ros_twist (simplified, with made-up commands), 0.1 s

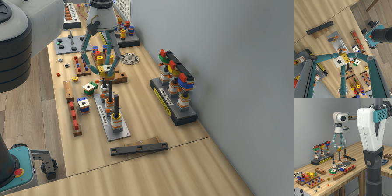R 475 -232 205, -1 0 -100, -40 92 0, 35, tips 0 -24 200, 19 12 199, -22 14 200. Base. Camera 285 -829 630, 39 65 -65, 89 -45 8

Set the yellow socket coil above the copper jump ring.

twist: {linear: {x: 0.000, y: -0.002, z: -0.021}, angular: {x: 0.05, y: -0.03, z: 0.05}}
gripper: {position: 0.020}
thumb: {thumb_x: 0.000, thumb_y: 0.000, thumb_z: 0.000}
index: {index_x: 0.000, index_y: 0.000, index_z: 0.000}
middle: {middle_x: 0.000, middle_y: 0.000, middle_z: 0.000}
cmd_vel: {linear: {x: 0.000, y: 0.000}, angular: {z: 0.00}}
